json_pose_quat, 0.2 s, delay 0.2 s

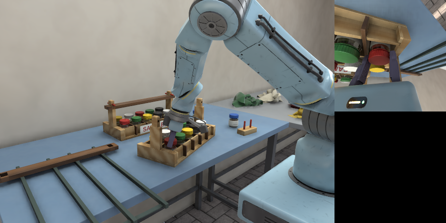R 464 184 68, 19 18 -96, -70 72 -1, 44. Base. Camera -93 696 383, 72 -64 -26, -67 -75 0
{"arm": {"position": [0.464, 0.184, 0.068], "rotation": [0.124, -0.375, 0.918, 0.046], "gripper": 0.044}, "base": [0.000, 0.000, 0.000]}

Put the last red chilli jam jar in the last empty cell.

{"arm": {"position": [0.464, 0.184, 0.067], "rotation": [0.120, -0.374, 0.918, 0.048], "gripper": 0.059}}
